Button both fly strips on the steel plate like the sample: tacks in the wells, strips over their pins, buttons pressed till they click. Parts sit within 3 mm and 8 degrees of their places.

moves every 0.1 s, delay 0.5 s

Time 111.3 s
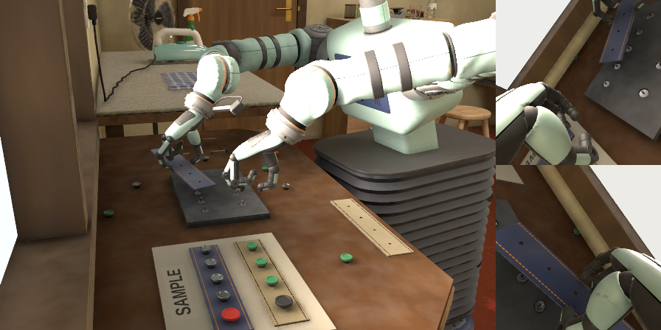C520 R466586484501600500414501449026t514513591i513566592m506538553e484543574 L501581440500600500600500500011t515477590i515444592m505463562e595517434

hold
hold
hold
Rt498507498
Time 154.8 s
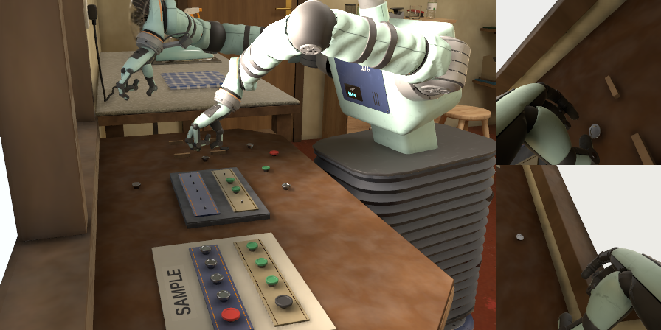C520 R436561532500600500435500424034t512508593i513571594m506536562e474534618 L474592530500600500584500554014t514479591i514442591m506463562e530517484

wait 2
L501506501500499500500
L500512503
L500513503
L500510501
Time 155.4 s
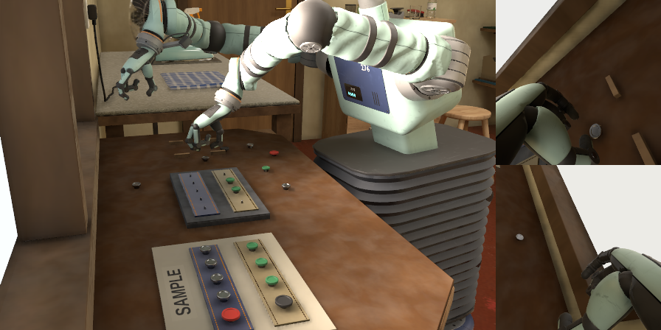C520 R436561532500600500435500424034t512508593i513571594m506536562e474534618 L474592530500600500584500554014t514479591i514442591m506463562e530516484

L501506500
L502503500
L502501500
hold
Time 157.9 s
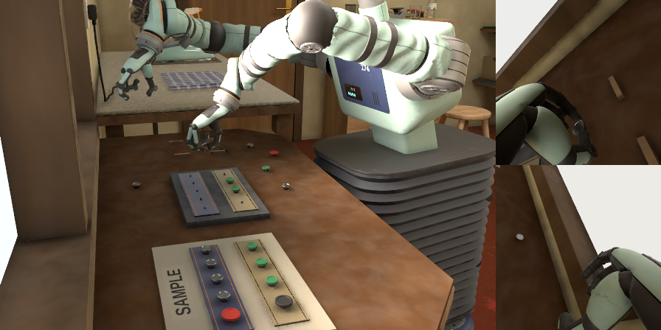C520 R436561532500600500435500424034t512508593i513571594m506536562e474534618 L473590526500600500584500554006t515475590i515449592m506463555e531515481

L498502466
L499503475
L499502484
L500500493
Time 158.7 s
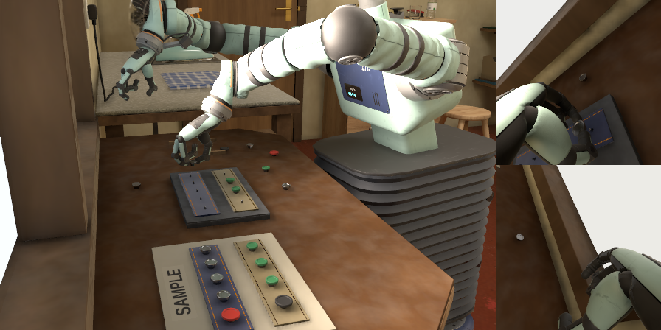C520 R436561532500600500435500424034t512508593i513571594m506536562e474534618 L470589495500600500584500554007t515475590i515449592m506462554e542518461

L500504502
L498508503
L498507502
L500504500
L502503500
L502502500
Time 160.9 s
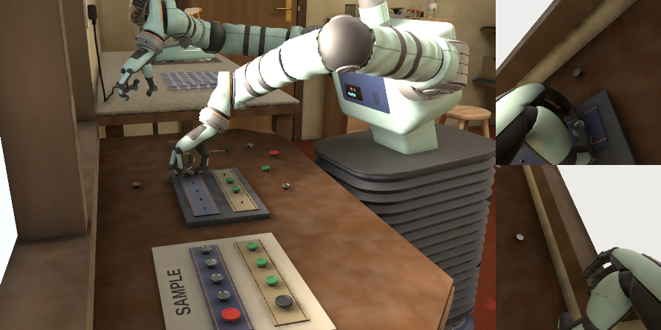C520 R436561532500600500435500424034t512508593i513571594m506536562e474534618 L469595495500600500584500554008t515476591i515448592m506462554e541522461

L501494500m500500505
L501493500m500500504
L501493500
L501494500
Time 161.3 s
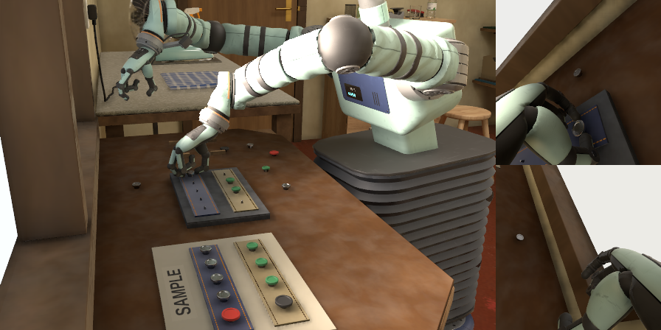C520 R436561532500600500435500424034t512508593i513571594m506536562e474534618 L469595495500600500584500554012t515478590i515445592m506463555e541522461

hold
hold
hold
L502499500t500495500i501505500
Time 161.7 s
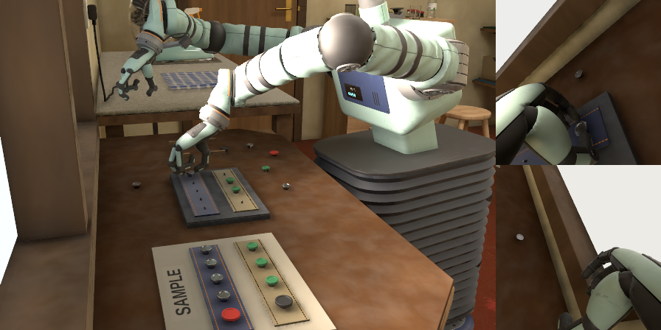C520 R436561532500600500435500424034t512508593i513571594m506536562e474534618 L469593495500600500584500554011t515477590i514444592m506463561e541521461

hold
Li501505500
Li501505500
Lt500499500i500504500
Lt500499500
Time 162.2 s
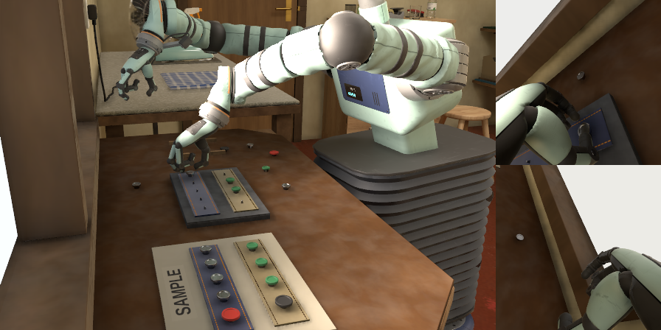C520 R436561532500600500435500424034t512508593i513571594m506536562e474534618 L469592495500600500584500554011t515477590i514444592m506463562e541520461

Lt500498500
Lt500499500
Lt500499499i501503499
Lt500498500i500501500
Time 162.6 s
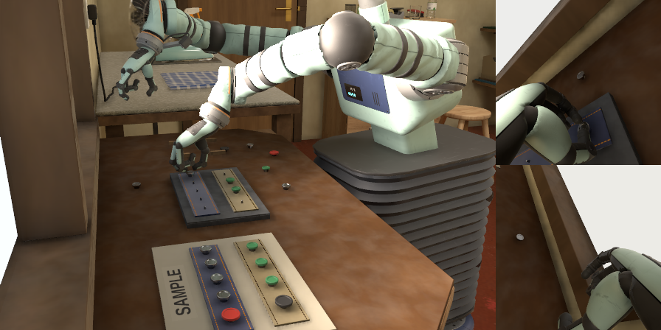C520 R436561532500600500435500424034t512508593i513571594m506536562e474534618 L469592495500600500584500554002t515472591i516451592m506463562e541520461

L501500500t500499499i500502499
L501502500t500498500i500499500
L501505500500501500500i500499500
L501509500
L502512500
L501515499t500501501
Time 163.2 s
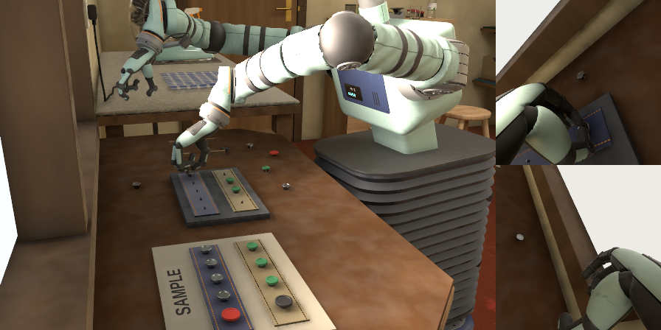C520 R436561532500600500435500424034t512508593i513571594m506536562e474534618 L469592495500600500584500554000t515470590i516454592m506463562e541521461

L501516499t500499500i500502500m500500499
Lt501498501i500502501m500500497e496506503
L501510499
L501502499m500500497
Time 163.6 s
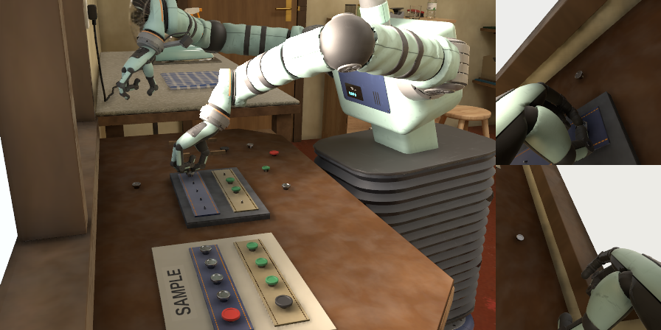C520 R436560532500600500435499424034t512508593i513571594m506536562e474533618 L469593495499600500584501554000t515469589i516453590m506463562e541521461

L502497500m500500497
hold
Lt500500501i500500501m500500497
Lt500499501
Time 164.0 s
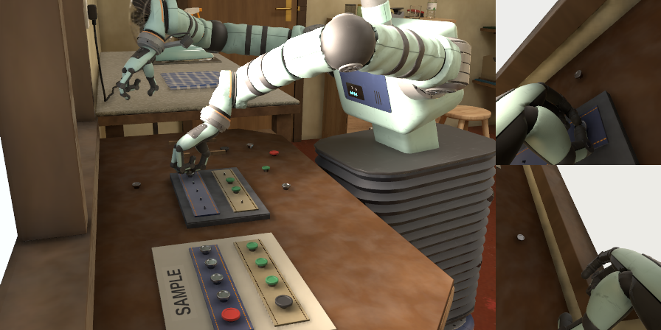C520 R436561532500600500435500424034t512508593i513571594m506536562e474534618 L469594495499600500584501554000t515468587i516454588m506463559e540522461

Lt500499500
hold
L501496500t500501500i500498501
L501491500t500507502i499493502m499500504
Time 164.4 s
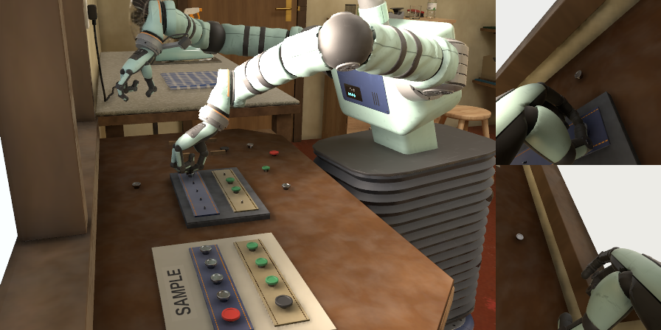C520 R435561532500600500435500424034t512508593i513571594m506536562e474534618 L468594495500600500584500554000t515467589i516456589m506463557e541521461

L493487497t499512503i498488502m499500505
L481484494t499512501i498489501m500500505
L469489491m500500504
L460498489t500503499m500500503
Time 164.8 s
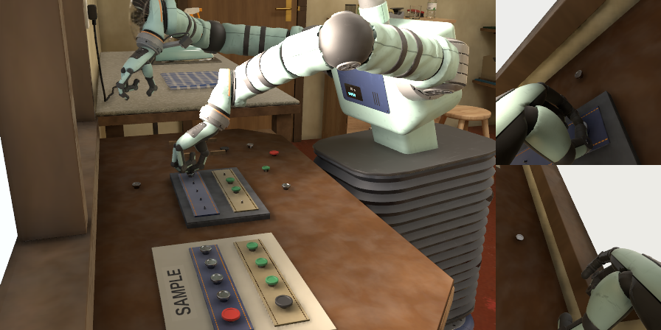C520 R436561532500600500435500424034t512508593i513571594m506536562e474533618 L469593495500600500584500554000t515466589i516455590m506463555e541520461

L459504488
L464508489
L474507492
L483505494
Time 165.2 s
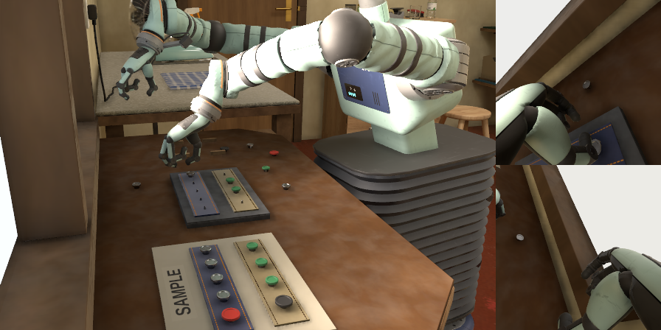C520 R436560532500600500435500424034t512508593i513571594m506536562e474533618 L463588493500600500584500554012t514478591i514444592m505463560e540519462

L491502497
hold
hold
hold
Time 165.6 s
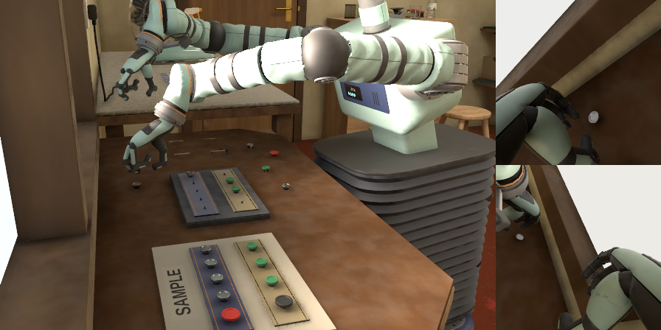C520 R436561532500600500435500424034t512508593i513571594m506536562e474533618 L445591488501600500584499554014t514479590i514442592m505463562e532529471

hold
L501506501
L500513503500499500500
L500513502
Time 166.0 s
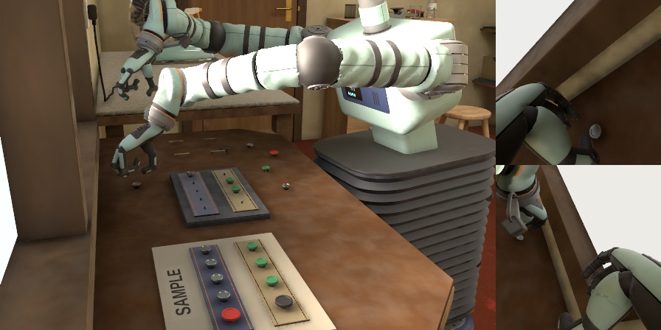C520 R436561532500600500435500424034t512508593i513571594m506536562e474533618 L442592487500600500584500554014t514479590i514442592m505463562e531531473

L501510501
L502507501
L502503500
hold
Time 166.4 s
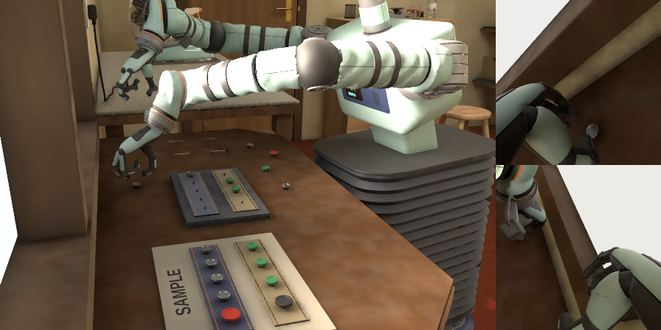C520 R436561532500600500435500424034t512508593i513571594m506536562e474533618 L442595488500600500584500554014t514479590i514442592m505463562e530533474

hold
hold
Lt501495500i501505500
hold
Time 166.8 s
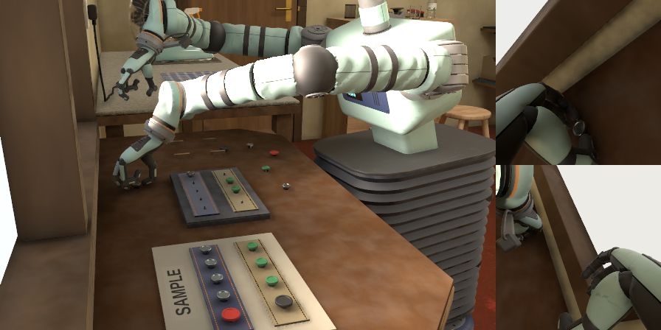C520 R436561532500600500435500424034t512508593i513571594m506536562e474533618 L441599488500600500584500554014t514479590i514442592m505463562e530535475

Lt500496500i500505500
Li501505500
Lt499501500i500502500
Lt500501499i501502498m500500499
Lt500499499i500502498m500500497
Lt501496498i501504498
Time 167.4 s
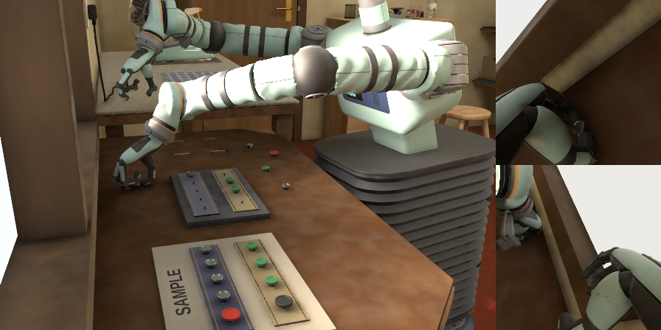C520 R436561532500600500435500424034t512508593i513571594m506536562e474533618 L441599488500600500584500554008t515475591i515446592m505463562e530535475

L502497500i500503499m500500497
L502493500m500500497
L502487500i500503499e499494503
L502484500m500500497
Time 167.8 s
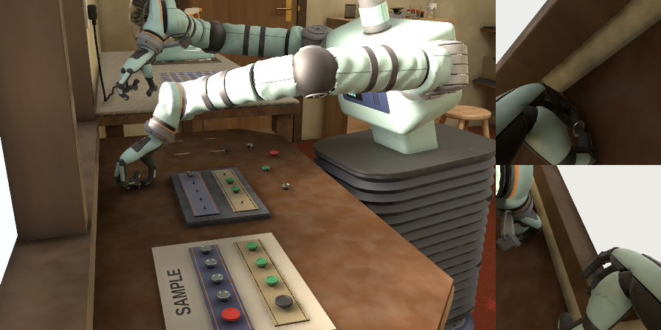C520 R436561532500600500435500424034t512508593i513571594m506536562e474533618 L441599488500600500584500554008t514476590i515448591m505463561e530535475

L507483500i501504499
L516483499m500500498
L525484496
L534487495
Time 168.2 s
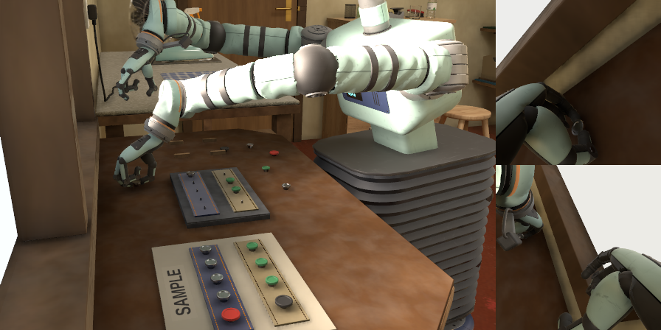C520 R436561532500600500435500424034t512508593i513571594m506536562e474533618 L441597488500600500584500554006t515475589i515449591m505463558e530535475

L539491495
L541495494
L539500494
L533502496e515493485
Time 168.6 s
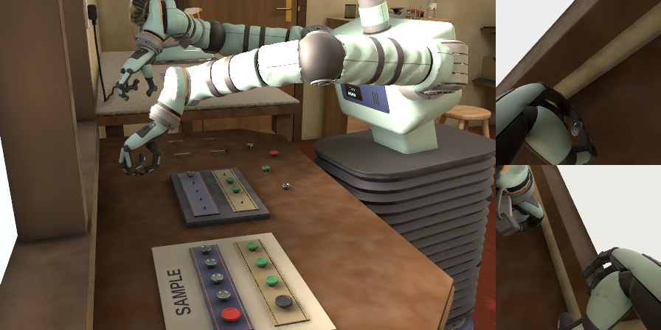C520 R436561532500600500435500424034t512508593i513571594m506536562e474533618 L447590487500600500584500554006t515474590i515449592m505463555e534527469

L526503497
L519503498
L511502499
L505500499
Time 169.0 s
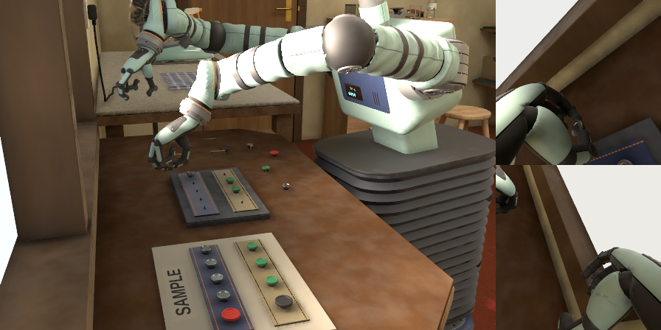C520 R436561532500600500435500424034t512508593i513571594m506536562e474533618 L462588485499600500584501554006t515474590i515449592m505463555e541522460

hold
hold
hold
hold
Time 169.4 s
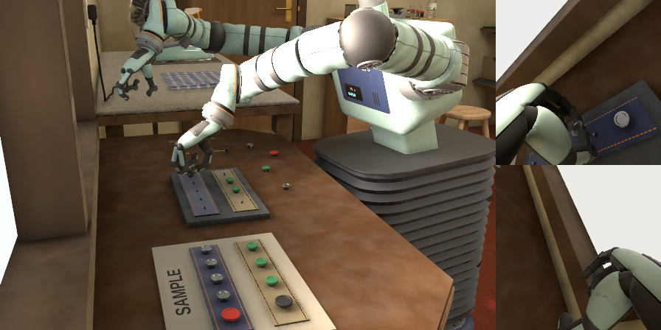C520 R436561532500600500435500424034t512508593i513571594m506536562e474534618 L472590484500600500584500554006t515474590i515449592m505463555e548519454

hold
L501498501
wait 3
L499504503
L498509504
L499508503
L500504501
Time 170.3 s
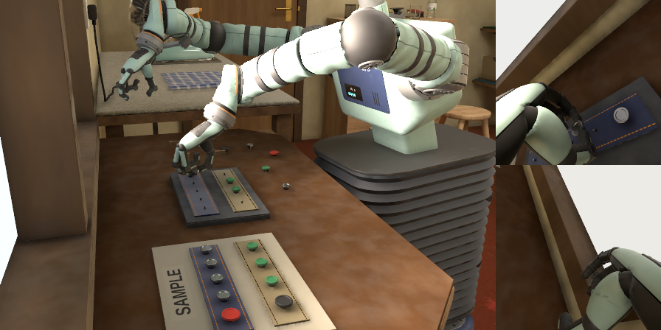C520 R436561532500600500435500424034t512508593i513571594m506536562e474534618 L472590484500600500584500554006t515474590i515449592m505463555e548519454

L501502500
L502502500
L501502500
L501501500
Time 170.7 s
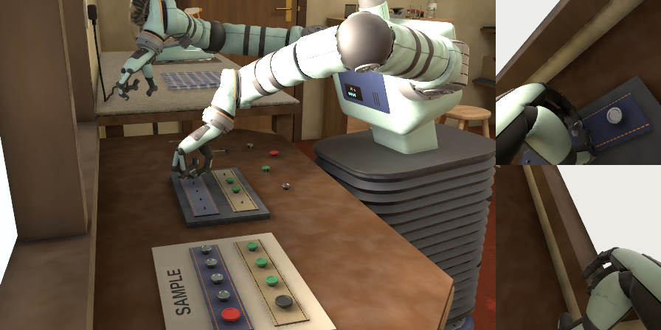C520 R436561532500600500435500424034t512508593i513571594m506536562e474534618 L471593485500600500584500554006t515474590i515449592m505463555e547520455

hold
hold
hold
Lt500499500i500502499
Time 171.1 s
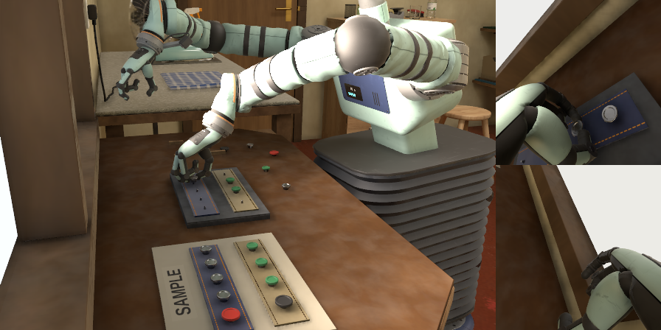C520 R436561532500600500435500424034t512508593i513571594m506536562e474533618 L471595485500600500584500554006t515474590i515449592m505463555e546522455

Lt501500500i500501500
Lt500501500i500499500
Lt500502500i500498500
Lt499503500i500498500
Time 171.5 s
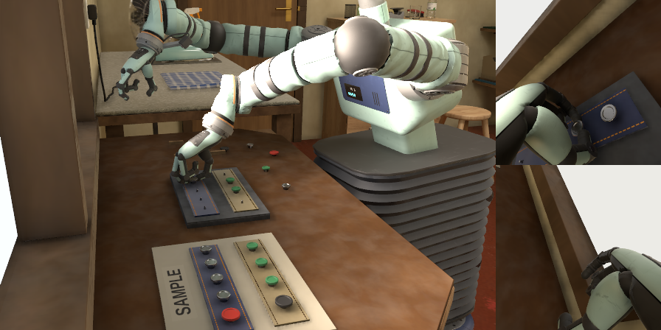C520 R436561532500600500435500424034t512508593i513571594m506536562e474534618 L471595485500600500584500554006t515474590i515449592m505463555e546522455

Li500498500
Li500497500m500500501
Lm500500504
L501497500i499498499m500500505
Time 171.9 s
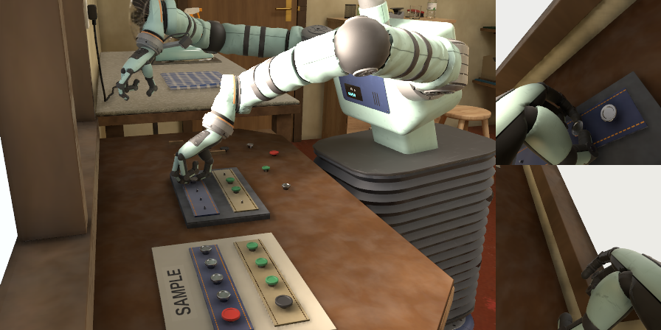C520 R436561532500600500435500424034t512508593i513571594m506536562e474534618 L471595485500600500584500554008t516476590i515447592m505463555e546522455

L501495500i499499500m500500505
L501493500m500500504
L502492500
L502493500
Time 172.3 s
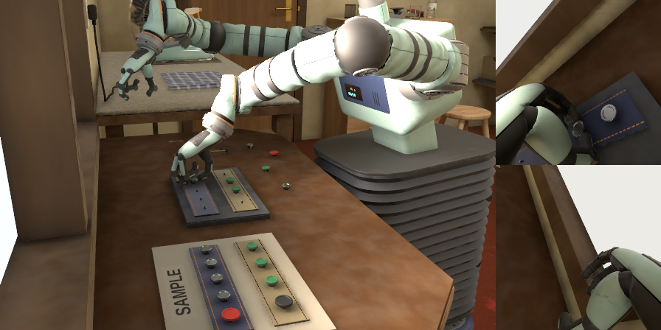C520 R436561532500600500435500424034t512508593i513571594m506536562e474534618 L471595485500600500584500554011t515478590i515444592m505463556e546522455

hold
hold
hold
Lt500495501i501505500
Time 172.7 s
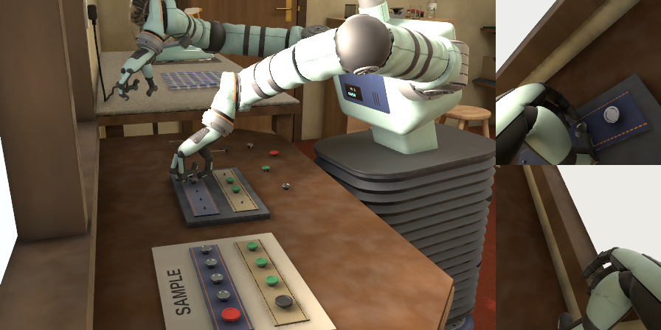C520 R436561532500600500435500424034t512508593i513571594m506536562e474534618 L471593485500600500584500554012t515478590i514443592m505464561e546521455

hold
Lt500496500i501506499
Li500506500
Lt500499500
Lt500499500
Lt500498500
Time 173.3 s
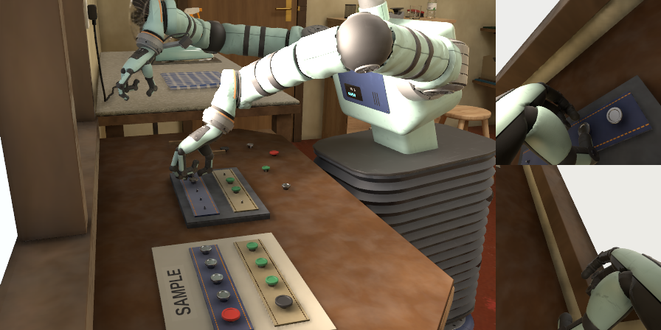C520 R436561532500600500435500424034t512508593i513571594m506536562e474534618 L471592485500600500584500554009t515476591i515446592m505464562e547520455

Lt500496500
Lt500499499i500502499
Lt500497498i501504497m500500498
L501499500t500500499i500501500m500500501
